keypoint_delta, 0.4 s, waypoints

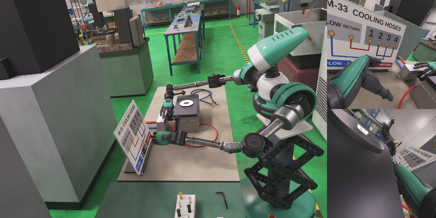R -72 827 1477, -9 93 -35, -13 -36 -92, 10, tips 17 35 124, 25 60 126, 6 59 124, -18 145 97, -37 121 87. L -108 765 1188, 3 55 84, 99 9 -9, 96, tips 15 12 123, 21 -106 124, 4 -106 125, -13 -107 122, -28 -104 102. Base. Camera 880, -7 45 89, 99 14 0

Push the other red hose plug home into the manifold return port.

R497502502500505511497497491t497489499i500505500m501505499r500501499l500500500 L499501500500500500500501500 B501500501
